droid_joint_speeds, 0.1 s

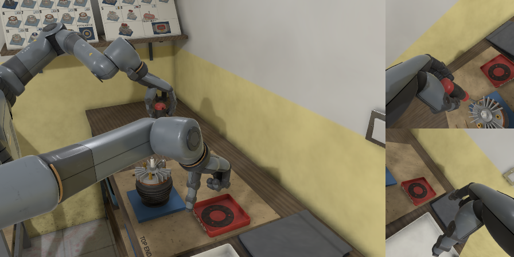R joints 108 114 -107 129 94 -46 16, 517 -339 284, 0 1 -100, 94 35 0, 71, tips 17 -13 122, 29 105 124, 6 43 74, -13 40 66. L joints 108 60 -85 121 77 -76 86, 547 18 352, -2 0 -100, -100 2 2, 39, tips 16 -19 123, 26 -75 125, 6 -75 125, -13 -40 66. Torso joints 720. Base. Camera 223 -862 738, 40 81 -43, 89 -45 -2

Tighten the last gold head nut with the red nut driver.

[-0.01, 0.01, 0.00, 0.01, -0.01, 0.01, 0.00, 0.26, 0.000, 0.000, 0.000, 0.000, 0.000, 0.000, 0.000, 0.000, 0.000, 0.000, 0.000, 0.000, 0.32, -0.73, -0.17, -0.58, 0.55, -1.14, 1.89, 0.59, 0.000, 0.000, 0.000, 0.000, 0.000, 0.000, 0.000, 0.000, 0.000, 0.000, 0.000, 0.000, 0.004, 0.000, 0.000, 0.00]
